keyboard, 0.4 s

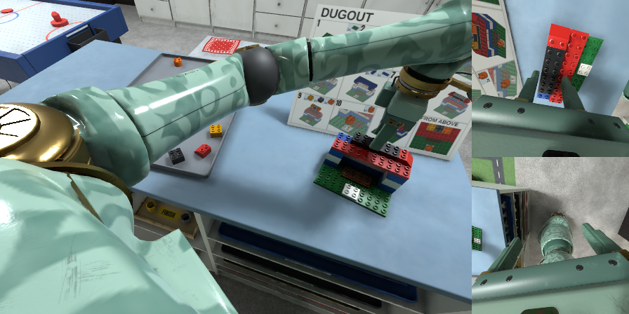R 359 148 -194, 0 100 0, 2 0 -100, 110. L 308 339 327, 0 100 1, -55 1 -83, 40. Base. Head 50 51. Camera 444, 0 78 63, 100 0 0

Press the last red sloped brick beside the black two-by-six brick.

L> a67 r13 w7 e1 z6
